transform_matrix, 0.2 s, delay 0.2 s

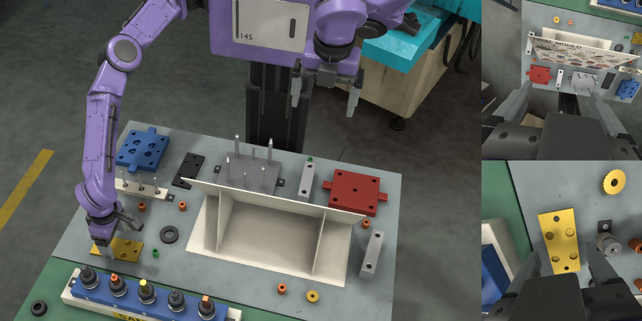R 649 -275 866, 0 0 -100, -100 -6 0, 74. L 499 184 1329, 0 0 -100, 0 -100 0, 94. Base. Camera 1202 211 1975, -62 -17 -77, -26 97 0
right matrix: 0.062 -0.998 0.004 0.649 -0.998 -0.062 -0.003 -0.275 0.003 -0.003 -1.000 0.866; gripper: 0.074
left matrix: 1.000 0.000 0.000 0.499 0.000 -1.000 0.000 0.184 0.000 0.000 -1.000 1.329; gripper: 0.094
base: 0.000 0.000 0.000

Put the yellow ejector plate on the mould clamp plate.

right matrix: 0.054 -0.998 -0.007 0.649 -0.999 -0.054 0.004 -0.275 -0.005 0.007 -1.000 0.842
left matrix: 1.000 0.000 -0.001 0.499 0.000 -1.000 0.000 0.184 -0.001 0.000 -1.000 1.329
